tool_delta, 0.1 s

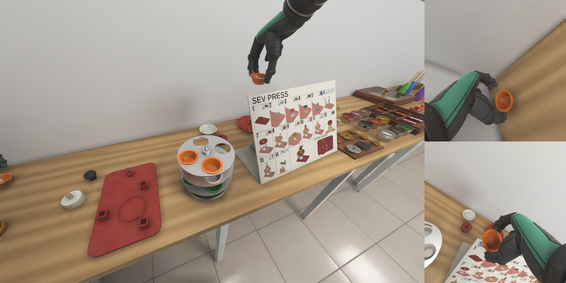R 134 107 422, 0 100 2, -28 -2 96, 54, tips 15 11 125, 24 80 125, 6 80 126, -10 41 62, -21 39 56. L -738 385 295, -10 99 -3, 35 1 -94, 65, tips 15 -6 124, 23 -86 125, 7 -87 126, -10 -41 66, -21 -39 60. Base. Head 0 32. Camera 437, 0 64 77, 100 0 0

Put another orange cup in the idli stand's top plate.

R500500500500500500485t500503500i500498500m500499500r500500500l500500501 L500500504500500500499t500499500i500500500m500500500r500500500l500500500 B500500500
